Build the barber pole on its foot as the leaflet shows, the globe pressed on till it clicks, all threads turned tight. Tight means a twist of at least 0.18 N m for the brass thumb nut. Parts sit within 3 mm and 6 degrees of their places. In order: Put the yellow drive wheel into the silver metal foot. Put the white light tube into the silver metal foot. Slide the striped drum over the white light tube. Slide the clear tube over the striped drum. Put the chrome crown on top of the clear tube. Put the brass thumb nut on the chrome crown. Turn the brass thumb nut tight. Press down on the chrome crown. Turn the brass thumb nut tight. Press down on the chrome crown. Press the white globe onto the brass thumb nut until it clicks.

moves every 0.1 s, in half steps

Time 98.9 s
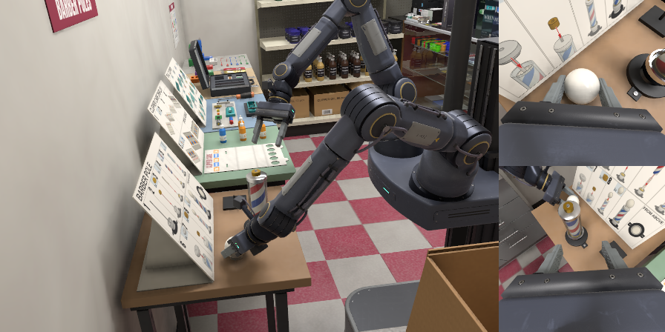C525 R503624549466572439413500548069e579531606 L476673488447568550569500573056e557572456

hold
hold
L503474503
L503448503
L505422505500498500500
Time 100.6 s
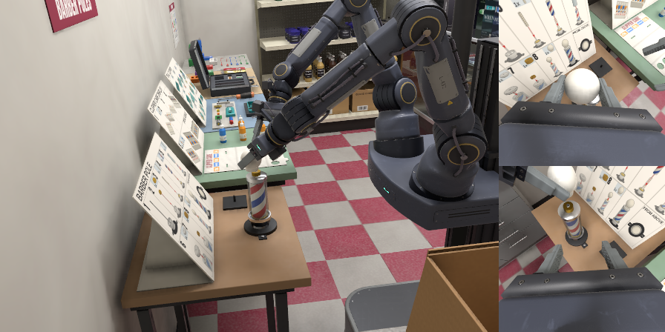C525 R503624549466572439413500548069e579531606 L491623518442568544561500580056e585534478

L521516539
L511514520
hold
hold
hold
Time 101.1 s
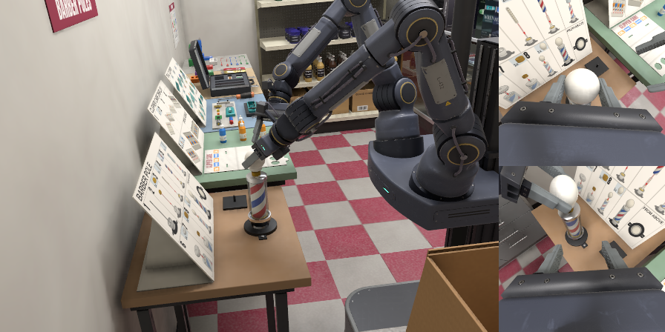C525 R503624549466572439413500548069e579531606 L492625522442568544560500580056e584534478

L502500499
L502502501
L504506501
L504506501
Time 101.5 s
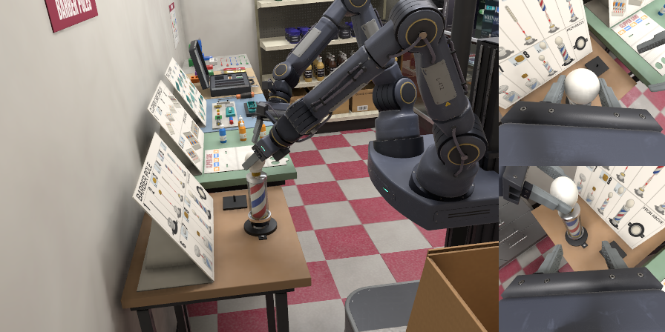C525 R503624549466572439413500548069e579531606 L493626522442568544560500580056e584535478

L502506501
L502506501
L502508501
L502508501
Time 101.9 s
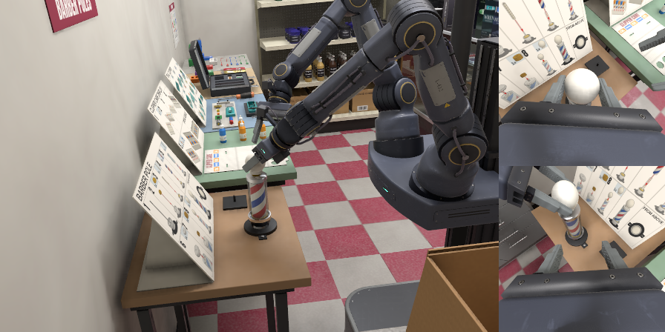C525 R503624549466572439413500548069e579531606 L492628522442568544560500580056e583535477

hold
hold
hold
L502502501
L502506501
